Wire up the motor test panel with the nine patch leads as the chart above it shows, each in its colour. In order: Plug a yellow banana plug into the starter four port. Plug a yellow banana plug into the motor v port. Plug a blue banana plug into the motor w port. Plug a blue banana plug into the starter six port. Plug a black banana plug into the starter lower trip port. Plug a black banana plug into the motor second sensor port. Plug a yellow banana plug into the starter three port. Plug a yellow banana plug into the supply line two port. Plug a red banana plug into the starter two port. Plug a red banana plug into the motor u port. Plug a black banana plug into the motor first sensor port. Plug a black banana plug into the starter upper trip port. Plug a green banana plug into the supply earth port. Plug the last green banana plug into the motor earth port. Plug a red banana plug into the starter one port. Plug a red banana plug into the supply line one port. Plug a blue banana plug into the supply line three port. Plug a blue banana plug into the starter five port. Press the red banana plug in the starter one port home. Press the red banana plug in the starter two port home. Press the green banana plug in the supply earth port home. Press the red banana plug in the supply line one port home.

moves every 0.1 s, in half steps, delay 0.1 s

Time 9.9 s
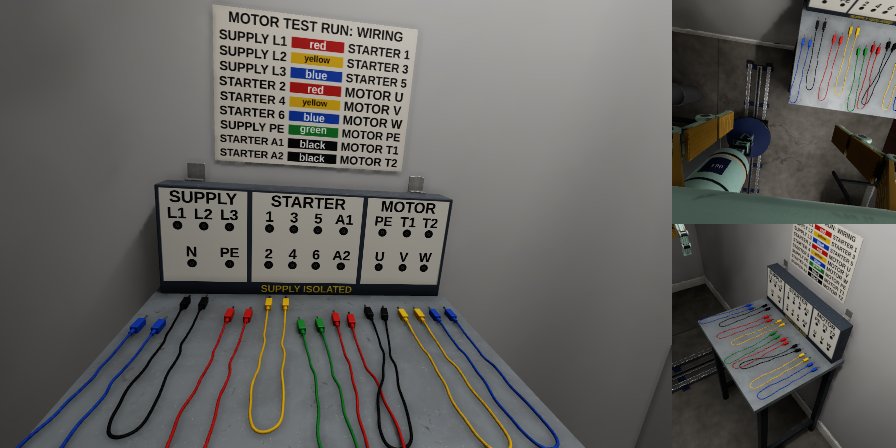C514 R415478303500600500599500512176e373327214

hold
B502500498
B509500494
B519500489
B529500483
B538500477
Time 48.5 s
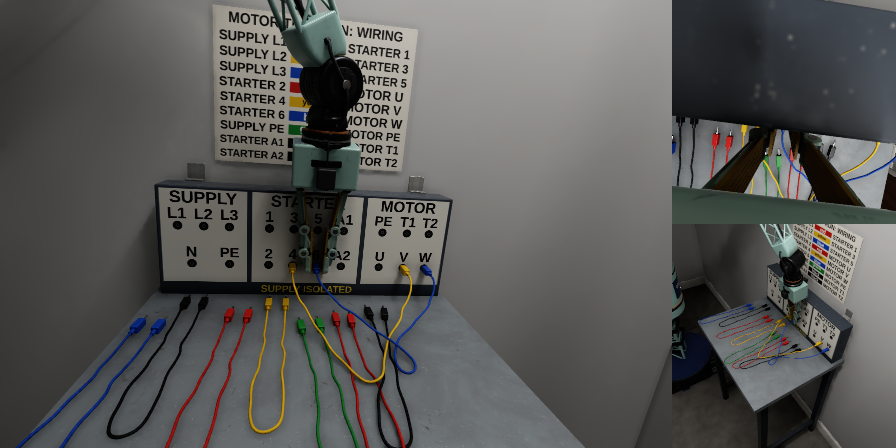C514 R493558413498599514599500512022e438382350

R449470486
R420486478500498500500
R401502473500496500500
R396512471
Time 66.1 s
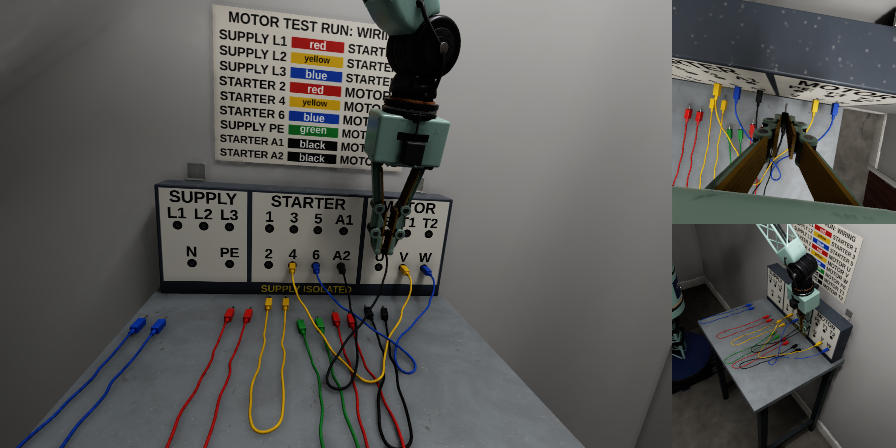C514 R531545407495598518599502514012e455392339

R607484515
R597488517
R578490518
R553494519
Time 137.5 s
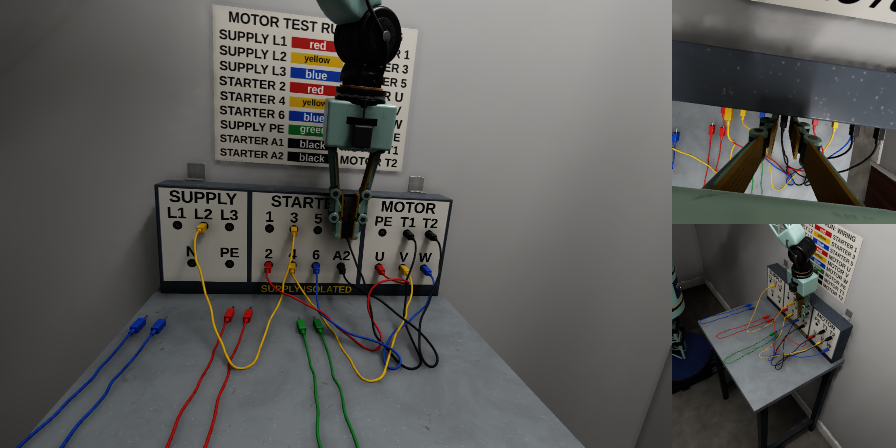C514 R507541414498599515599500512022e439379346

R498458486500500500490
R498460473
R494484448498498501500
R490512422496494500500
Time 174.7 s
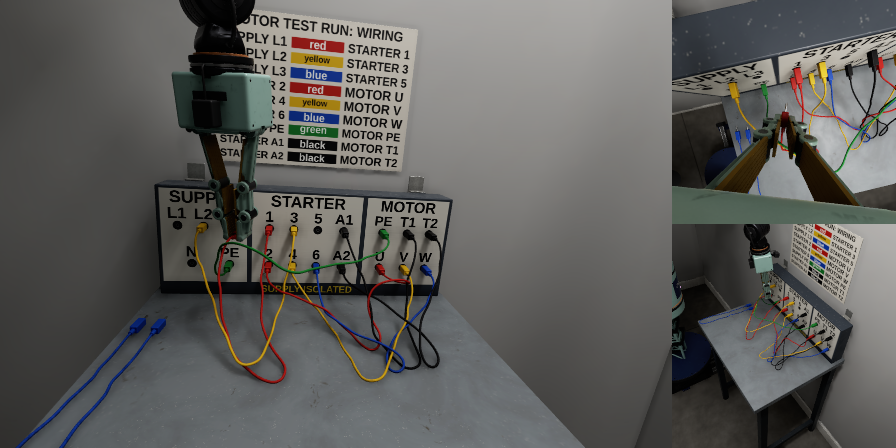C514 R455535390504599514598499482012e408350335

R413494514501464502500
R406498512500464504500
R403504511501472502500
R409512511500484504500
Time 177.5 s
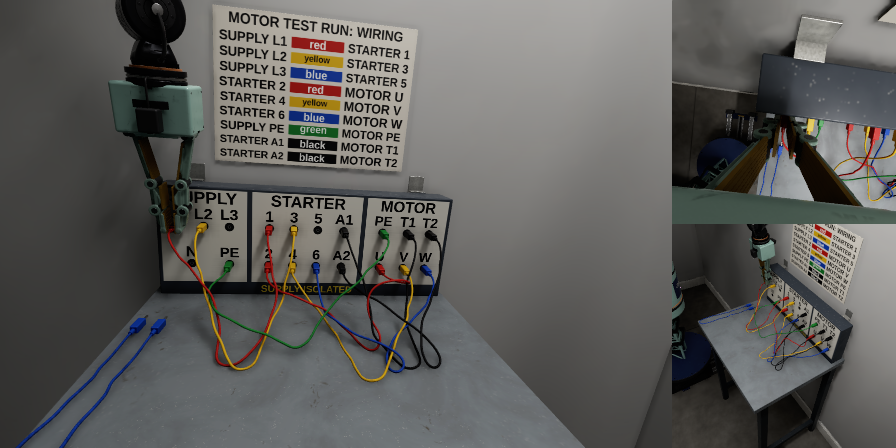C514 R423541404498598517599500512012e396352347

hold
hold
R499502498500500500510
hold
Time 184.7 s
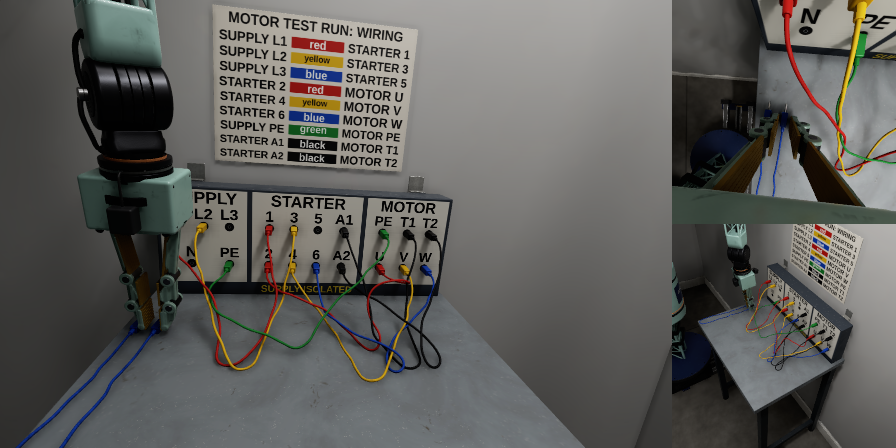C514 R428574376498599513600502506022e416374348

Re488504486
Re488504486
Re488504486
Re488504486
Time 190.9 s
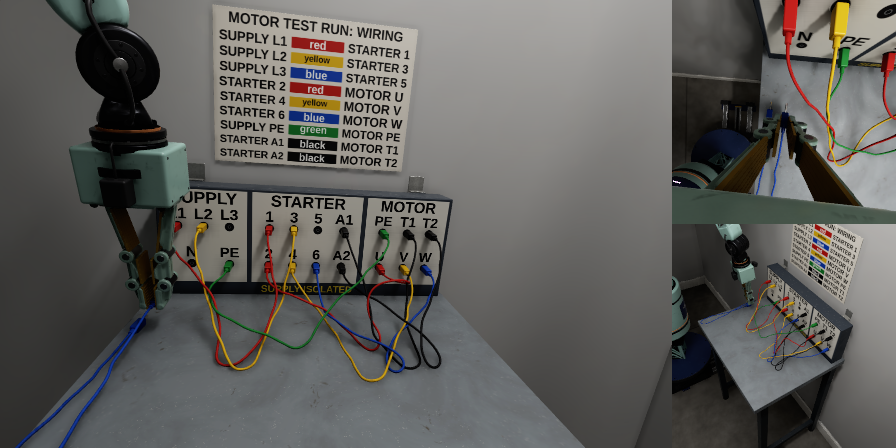C514 R428560376500599514600500506012e387376317

R507402508500496500500
R515412516498496501500
R536426535498494501500
R552442554499494503500
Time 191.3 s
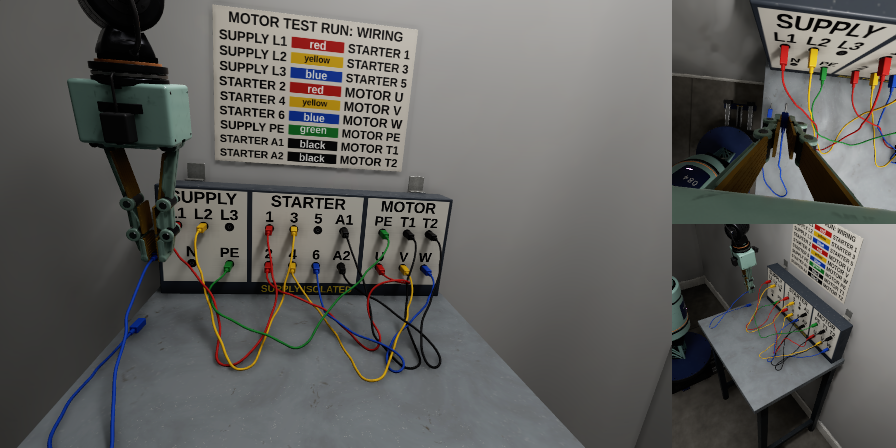C514 R431541379500599514600499509012e379370307

R566458568501494502500
R570472571
R566486566
R554500558503498497500
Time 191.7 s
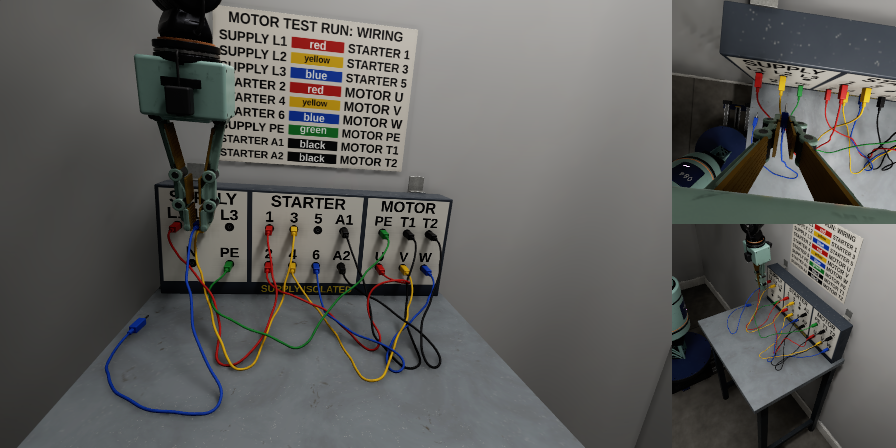C514 R445534392497599513599501512012e386375314

R535520540
R515536522
R504536516
R499528518
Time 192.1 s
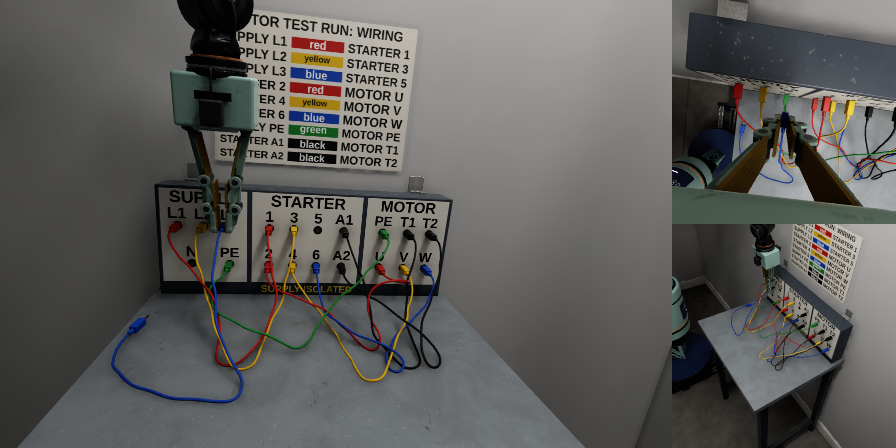C514 R450539398498599514599500513012e391378320

R498514516
R498506512
hold
hold
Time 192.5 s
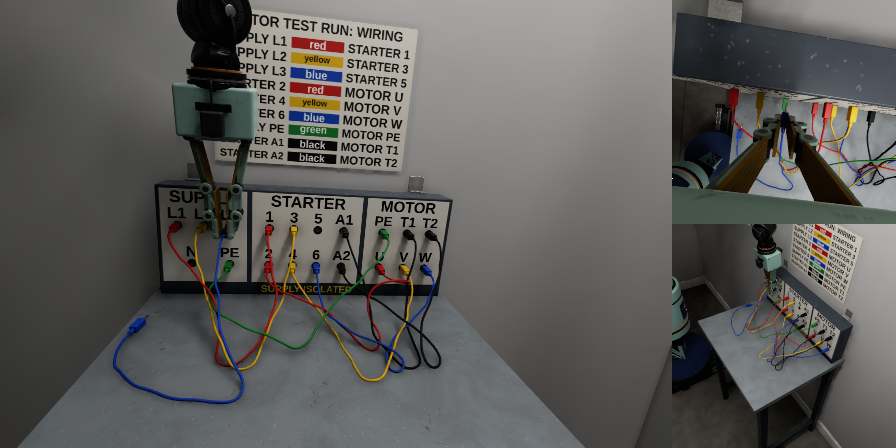C514 R449541401499599514599499513012e392379322

hold
R499500507
R497500514
R497502519
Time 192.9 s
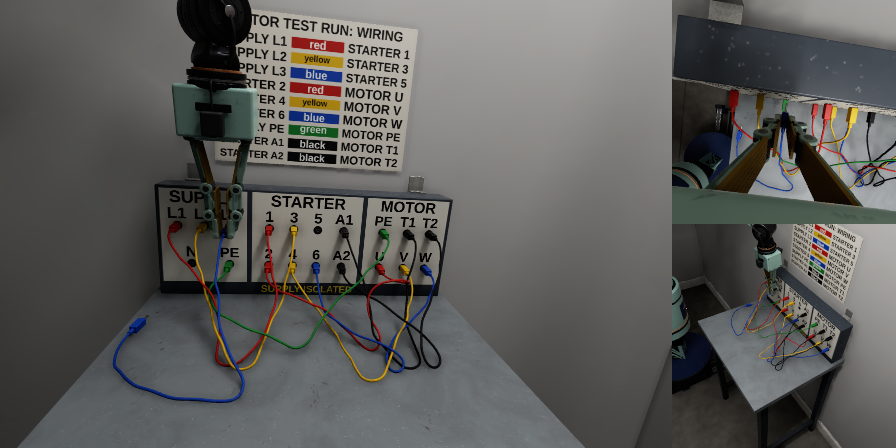C514 R449541402499599514599499512012e392380323

R497502519
R497500519503500501500
R499500518
R499500518
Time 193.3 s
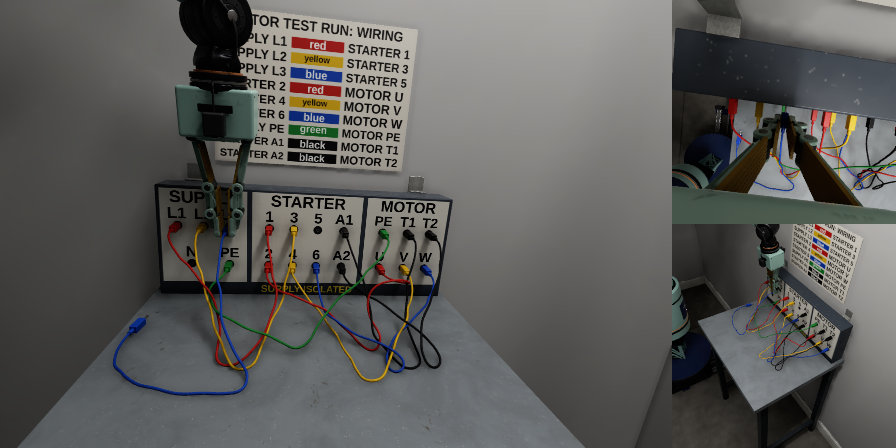C514 R449541405499599514599499512012e392381325

R497498520
R497498519
R497500519
R499500509
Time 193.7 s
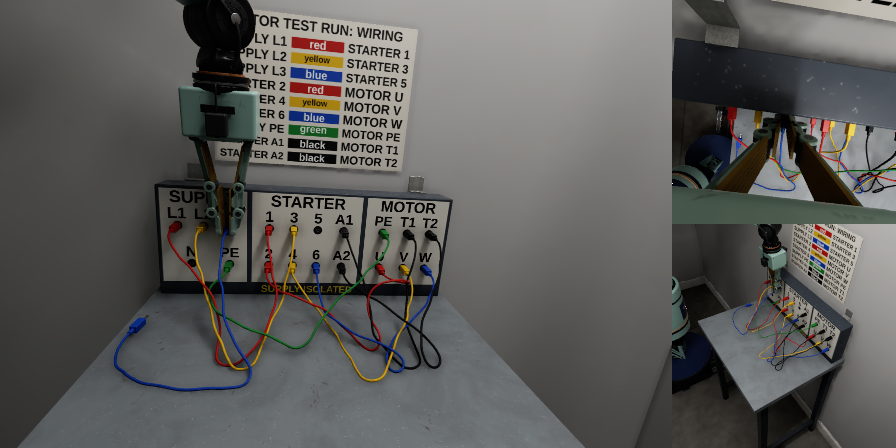C514 R448541408499599513599500512012e392381327

R499498498
R500498496
hold
R499498498
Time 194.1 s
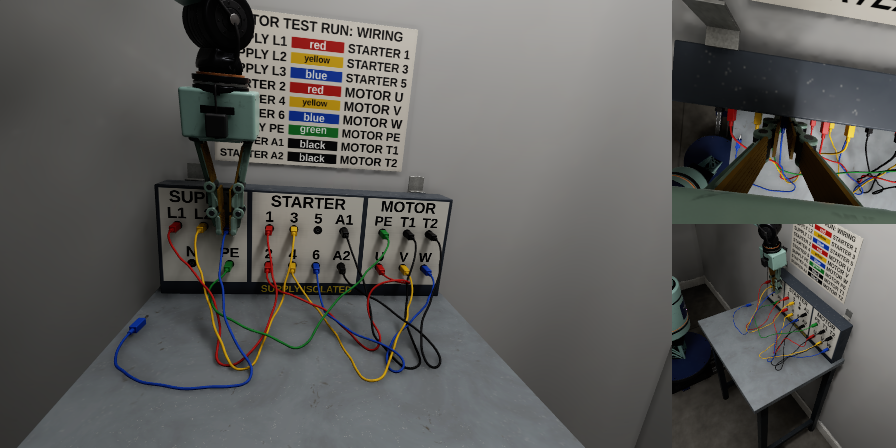C514 R448541408499599514599500512012e392381326

hold
R499498498500500500500
R500498500498500501500
R500498500496500500500
R499498503
hold
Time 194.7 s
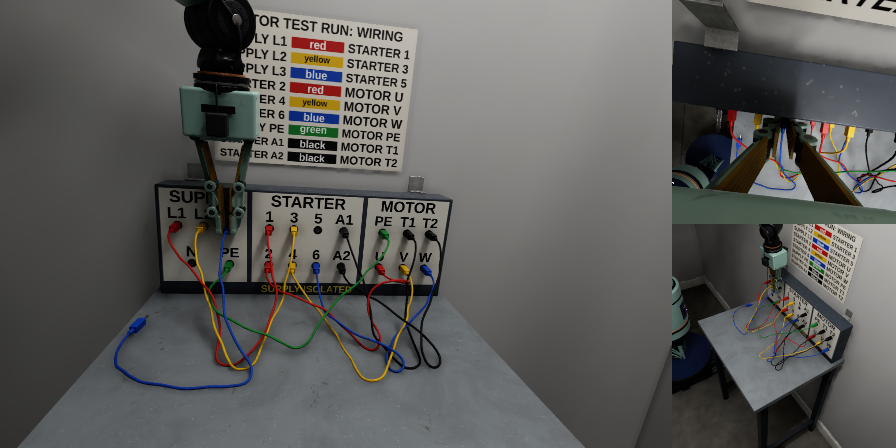C514 R448541408499599511599500512012e392382328

R499500507
R500500511
R500500506
R501500497
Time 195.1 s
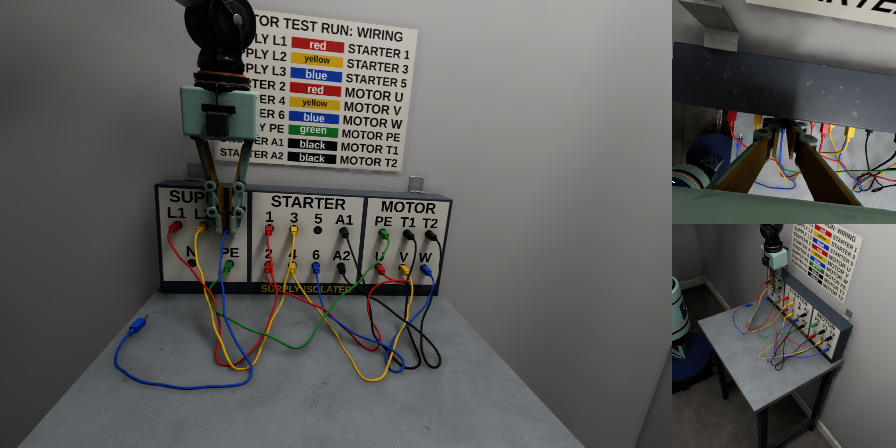C514 R448541408499599511599500512012e392382328

hold
hold
R499498498
hold
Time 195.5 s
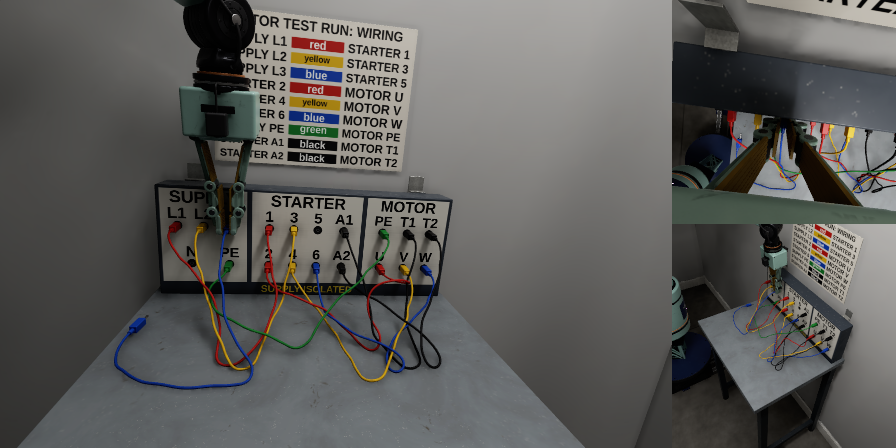C514 R448541408499599512599500512012e392382328

R499500498500500500510
hold
hold
hold
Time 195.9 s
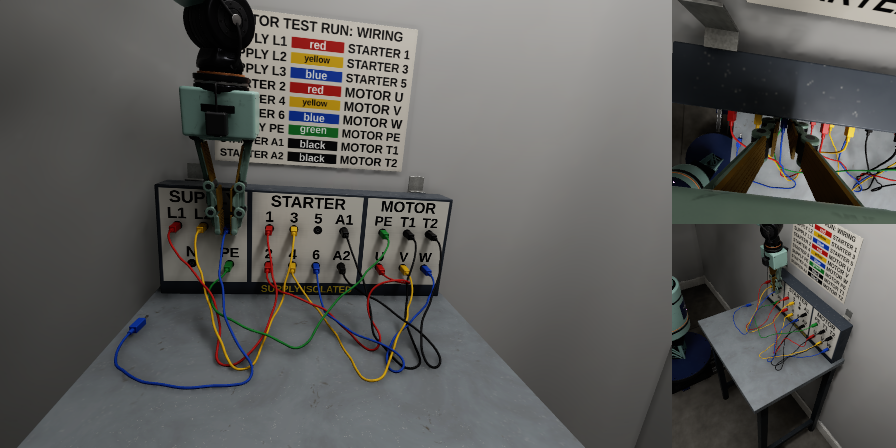C514 R448541408499599512599499512022e392382327

R500496500
R501482497
R500466494
R492462486
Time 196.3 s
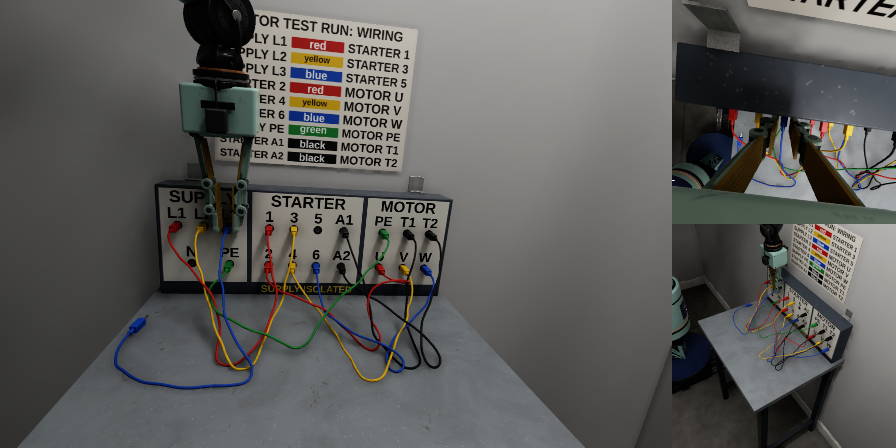C514 R448538407499599512599499512022e391380326

R479468476
R460486456500502500500
R442500437501506502500
R433512426503508501500
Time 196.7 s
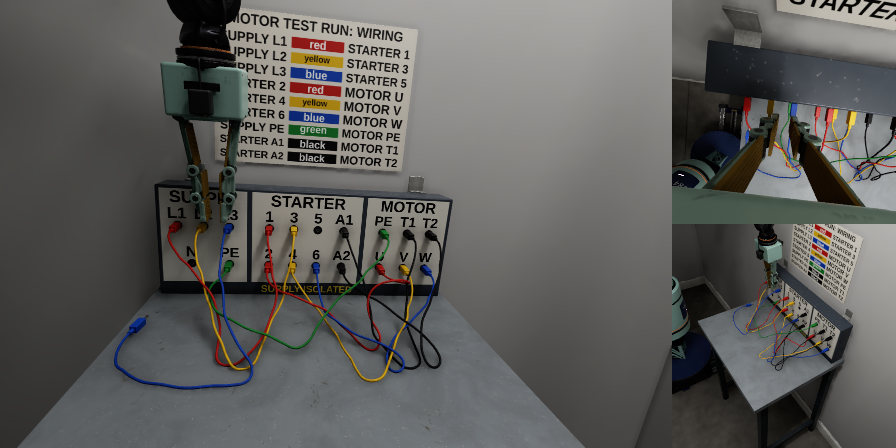C514 R439534397500599513600499509022e384375318

R432522424501510502500
R433536426501510502500
R438552432499508503500
R446570442
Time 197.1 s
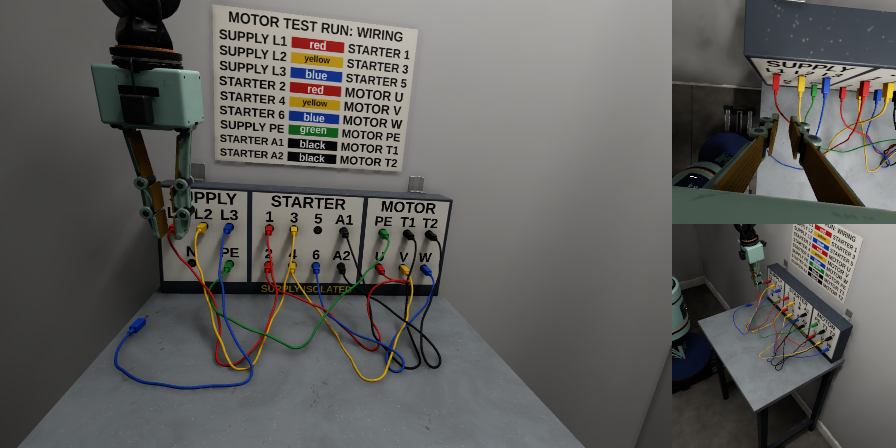C514 R426543382501599515600499503022e377371309

R458582455497502503500
R471588466
R482588477
R488580487
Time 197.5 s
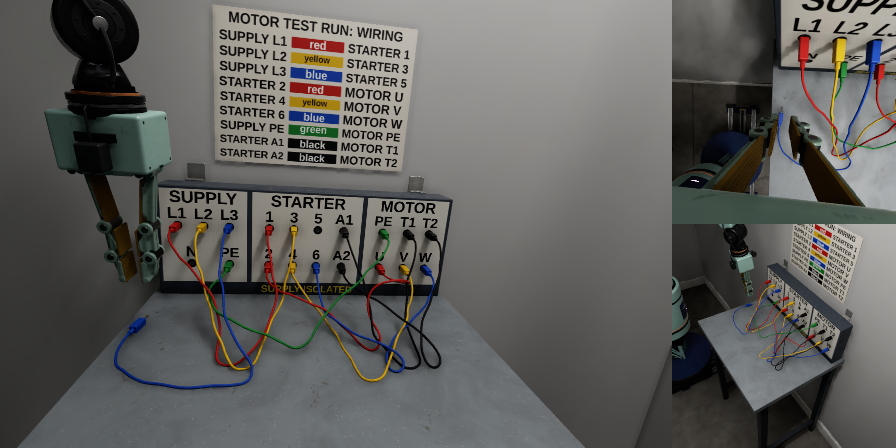C514 R420559376500599514600500502022e382374316

R493570494
R496550495
R499536498
R499520498
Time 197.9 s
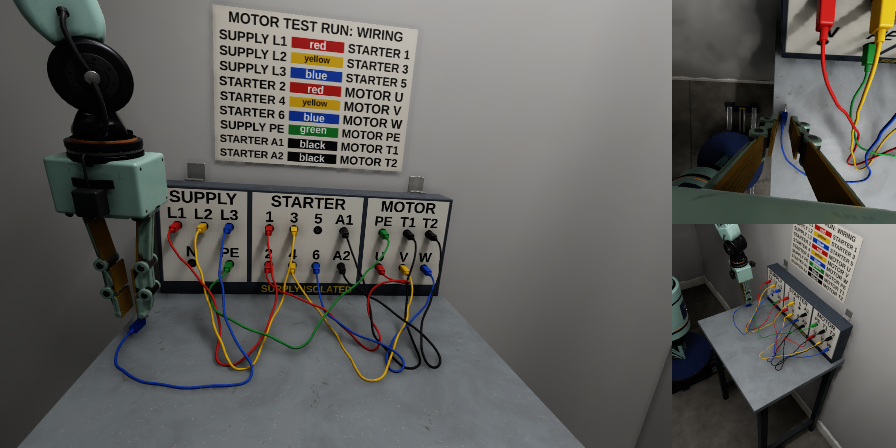C514 R419570375499599514600500503022e389380325

R500514500
hold
hold
hold
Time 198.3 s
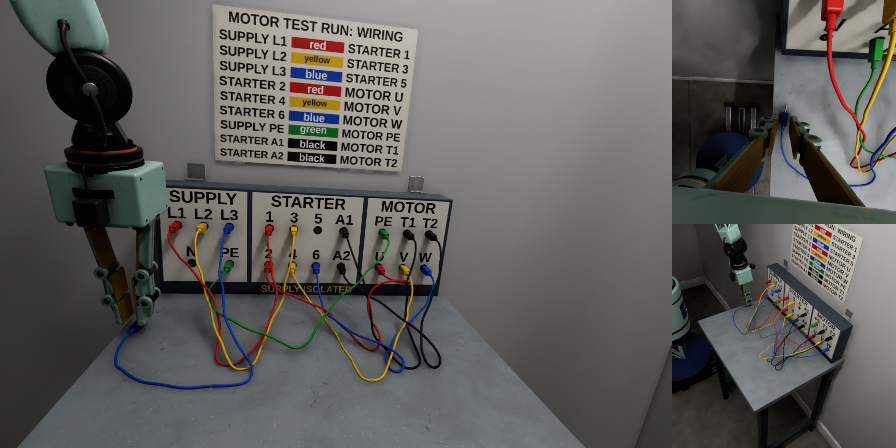C514 R419572375499599514600500503022e390381326

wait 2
R500508500
R500518500
R500522500
R500518500
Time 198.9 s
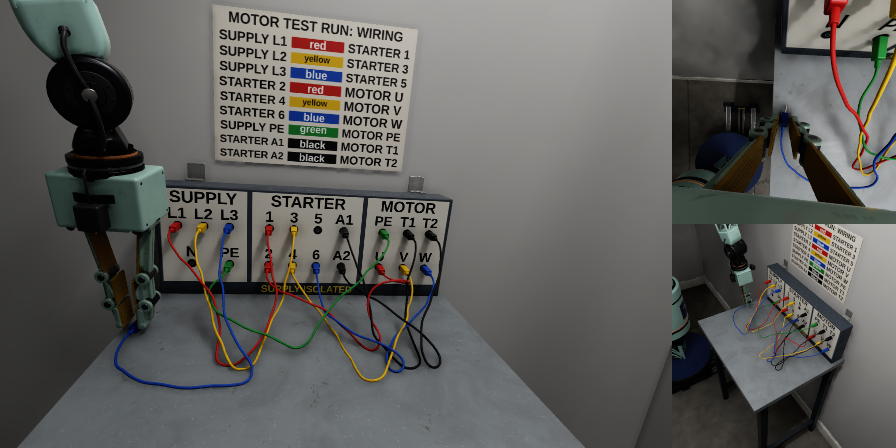C514 R419575375499599514600500503022e392382328

R500514500
R500510500
R500504500
R500502500502500499490
